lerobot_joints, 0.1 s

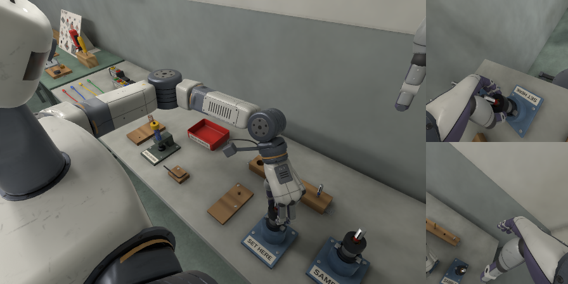R joints 129 59 -84 102 -87 98 -136, 489 -284 485, 0 0 -100, 100 0 0, 96, tips 15 -12 123, 21 106 124, 4 106 125, -13 107 122, -28 104 102. L joints 83 8 -90 92 105 -59 -39, 399 -150 127, 0 0 -100, 45 89 0, 35, tips 15 -22 124, 24 -72 125, 6 -72 125, -10 -43 56, -22 -42 51. Torso joints 723. Camera 78 -309 674, 49 57 -66, 70 -71 -8
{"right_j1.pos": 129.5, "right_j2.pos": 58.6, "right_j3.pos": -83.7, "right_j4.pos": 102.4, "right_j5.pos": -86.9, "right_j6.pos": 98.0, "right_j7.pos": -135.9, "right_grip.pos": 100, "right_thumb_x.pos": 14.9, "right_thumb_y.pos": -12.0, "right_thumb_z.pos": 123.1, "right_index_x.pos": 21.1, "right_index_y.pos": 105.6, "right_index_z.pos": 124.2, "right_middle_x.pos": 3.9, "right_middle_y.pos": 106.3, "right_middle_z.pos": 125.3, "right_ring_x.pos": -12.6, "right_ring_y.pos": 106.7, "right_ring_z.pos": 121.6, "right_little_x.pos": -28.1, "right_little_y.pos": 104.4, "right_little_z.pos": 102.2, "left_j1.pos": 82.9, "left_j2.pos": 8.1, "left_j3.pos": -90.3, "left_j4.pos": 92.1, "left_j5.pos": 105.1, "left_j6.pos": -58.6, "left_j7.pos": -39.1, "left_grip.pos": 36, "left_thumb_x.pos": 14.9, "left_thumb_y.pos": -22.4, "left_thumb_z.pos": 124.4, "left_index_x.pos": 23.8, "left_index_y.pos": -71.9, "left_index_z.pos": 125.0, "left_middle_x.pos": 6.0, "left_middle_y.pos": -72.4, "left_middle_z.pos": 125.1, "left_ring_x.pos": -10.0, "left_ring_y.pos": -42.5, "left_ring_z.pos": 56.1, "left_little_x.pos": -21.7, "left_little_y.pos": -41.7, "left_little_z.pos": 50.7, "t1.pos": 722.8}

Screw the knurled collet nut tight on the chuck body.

{"right_j1.pos": 129.4, "right_j2.pos": 58.7, "right_j3.pos": -83.7, "right_j4.pos": 102.4, "right_j5.pos": -86.9, "right_j6.pos": 97.9, "right_j7.pos": -135.9, "right_grip.pos": 100, "right_thumb_x.pos": 14.9, "right_thumb_y.pos": -12.0, "right_thumb_z.pos": 123.1, "right_index_x.pos": 21.1, "right_index_y.pos": 105.6, "right_index_z.pos": 124.2, "right_middle_x.pos": 3.9, "right_middle_y.pos": 106.3, "right_middle_z.pos": 125.3, "right_ring_x.pos": -12.6, "right_ring_y.pos": 106.7, "right_ring_z.pos": 121.6, "right_little_x.pos": -28.1, "right_little_y.pos": 104.4, "right_little_z.pos": 102.2, "left_j1.pos": 80.8, "left_j2.pos": 0.5, "left_j3.pos": -86.9, "left_j4.pos": 78.9, "left_j5.pos": 114.4, "left_j6.pos": -76.5, "left_j7.pos": -69.3, "left_grip.pos": 21, "left_thumb_x.pos": 15.5, "left_thumb_y.pos": -37.3, "left_thumb_z.pos": 121.1, "left_index_x.pos": 23.0, "left_index_y.pos": -64.6, "left_index_z.pos": 124.2, "left_middle_x.pos": 6.1, "left_middle_y.pos": -65.9, "left_middle_z.pos": 123.1, "left_ring_x.pos": -10.1, "left_ring_y.pos": -43.5, "left_ring_z.pos": 55.6, "left_little_x.pos": -21.3, "left_little_y.pos": -41.8, "left_little_z.pos": 50.6, "t1.pos": 723.1}
